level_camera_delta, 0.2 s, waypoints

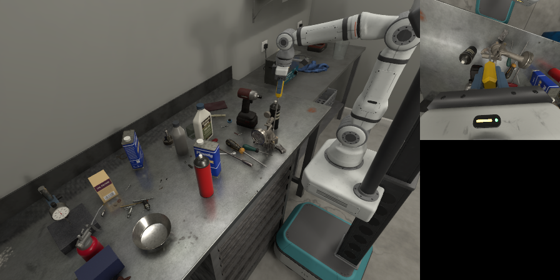R 274 542 982, -4 100 3, -36 1 -93, 25. Base. Camera 853, -6 64 77, 100 10 0

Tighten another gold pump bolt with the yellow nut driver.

R500500501497564503490
